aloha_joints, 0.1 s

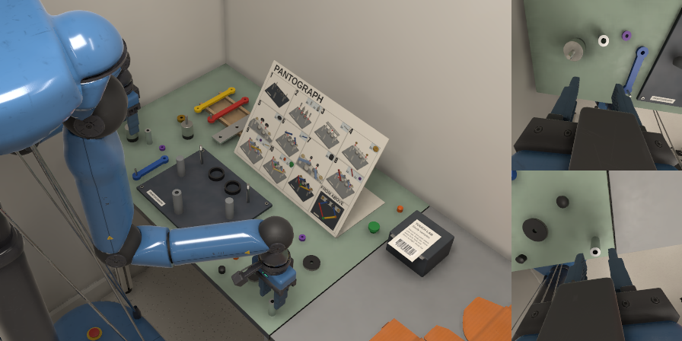R joints 38 -8 104 0 -97 -38, 321 -407 857, 0 0 -100, -1 -100 0, 36. L joints 10 -5 108 0 -103 -10, 396 269 891, 0 0 -100, 0 -100 0, 53. Torso joints 781. Base. Camera -290 -1011 2146, 47 51 -72, 74 -67 0
[0.172, -0.096, 1.889, 0.005, -1.791, -0.171, 0.56, 0.669, -0.132, 1.818, 0.000, -1.690, -0.661, 0.39, 0.781, 0.000, 0.000, 0.000]

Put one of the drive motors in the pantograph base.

[0.219, -0.051, 1.844, 0.002, -1.790, -0.218, 0.56, 0.669, -0.132, 1.818, 0.000, -1.690, -0.662, 0.39, 0.781, 0.000, 0.000, 0.000]
